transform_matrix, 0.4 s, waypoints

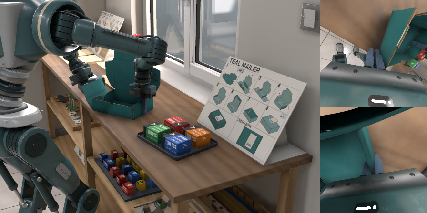R 468 -201 15, -1 -1 -100, 7 -100 1, 8. L 425 74 47, 3 -48 -88, 7 -87 48, 5. Base. Camera -821 -1225 669, 76 55 -36, 58 -81 -1
right matrix: 0.997 0.075 -0.014 0.468 0.074 -0.997 -0.008 -0.201 -0.015 0.007 -1.000 0.015; gripper: 0.008
left matrix: 0.997 0.068 0.032 0.425 0.075 -0.873 -0.483 0.074 -0.005 0.484 -0.875 0.047; gripper: 0.005
base: 0.000 0.000 0.000

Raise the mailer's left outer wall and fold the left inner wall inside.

right matrix: 0.998 0.066 -0.019 0.468 0.065 -0.997 -0.032 -0.202 -0.021 0.031 -0.999 0.004; gripper: 0.000
left matrix: 0.997 0.061 0.049 0.428 0.078 -0.761 -0.644 0.047 -0.002 0.646 -0.763 0.054; gripper: 0.000
